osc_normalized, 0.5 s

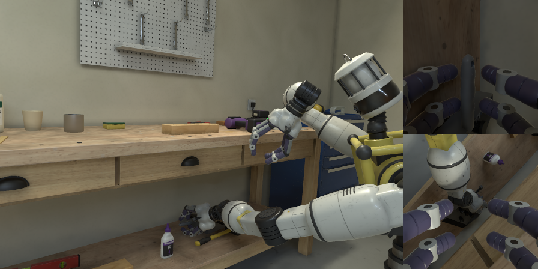R 629 17 809, 55 -11 -83, 81 34 48, 52, tips 29 -39 234, 29 39 234, -29 38 235, -29 -39 234. L 1097 -215 302, 83 -31 -47, 40 -25 88, 35, tips 30 28 233, 29 -33 235, -29 -28 235, -29 26 234. Camera 380 1450 1044, 36 -93 -11, -93 -36 4

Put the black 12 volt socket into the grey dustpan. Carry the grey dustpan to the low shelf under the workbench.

[0.000, 0.001, 0.000, 0.000, 0.000, 0.001, 0.49, 0.000, 0.000, 0.000, 0.000, 0.000, 0.000, 0.000, 0.000, 0.000, 0.000, 0.000, 0.000, -0.020, 0.012, 0.004, 0.067, 0.172, 0.019, 0.61, 0.000, -0.011, 0.008, 0.000, 0.018, 0.000, 0.000, -0.014, -0.004, 0.000, -0.004, 0.005]
